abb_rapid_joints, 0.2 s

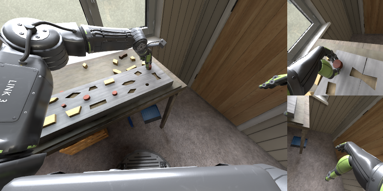R joints 114 113 -75 127 -90 91 -158, 279 -471 160, 1 0 -100, 99 -16 1, 96, tips 15 -12 123, 21 106 124, 4 106 125, -13 107 122, -28 104 102. L joints 110 6 -115 69 88 -48 59, 618 -56 74, 0 -10 -99, -97 23 -3, 25, tips 14 -27 124, 23 -68 126, 6 -65 125, -10 -43 56, -22 -42 51. Torso joints 243. Base. Head -2 51. Camera 96 -6 426, 63 -2 -78, -4 -100 0
T_ROB_R: MoveAbsJ [114.5,113.1,-75.2,126.6,-89.6,90.9,-158.4], vmax, fine, tool0;
T_ROB_R: g_MoveTo 96.0;
T_ROB_R: Set_thumb [14.9,-12.1,123.1];
T_ROB_R: Set_index [21.1,105.7,124.2];
T_ROB_R: Set_middle [4.0,106.3,125.3];
T_ROB_R: Set_ring [-12.5,106.7,121.6];
T_ROB_R: Set_little [-28.1,104.4,102.2];
T_ROB_L: MoveAbsJ [109.7,5.6,-114.8,68.7,88.0,-47.9,58.6], vmax, fine, tool0;
T_ROB_L: g_MoveTo 25.4;
T_ROB_L: Set_thumb [14.3,-26.5,123.7];
T_ROB_L: Set_index [23.5,-68.3,125.6];
T_ROB_L: Set_middle [5.6,-65.4,124.9];
T_ROB_L: Set_ring [-10.2,-43.1,56.1];
T_ROB_L: Set_little [-21.7,-41.5,51.3];
Set_torso [242.5];
Set_base [0.0,0.0,0.0];
Set_head [-2.3,51.2];

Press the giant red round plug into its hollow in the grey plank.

T_ROB_L: MoveAbsJ [109.0,5.8,-114.4,68.4,88.7,-47.8,55.8], vmax, fine, tool0;
T_ROB_L: g_MoveTo 10.1;
T_ROB_L: Set_thumb [19.3,-56.0,113.2];
T_ROB_L: Set_index [21.5,-49.3,119.6];
T_ROB_L: Set_middle [5.7,-51.4,119.4];
T_ROB_L: Set_ring [-10.6,-42.7,55.5];
T_ROB_L: Set_little [-21.3,-41.5,51.3];
Set_base [-0.1,-0.1,0.0];
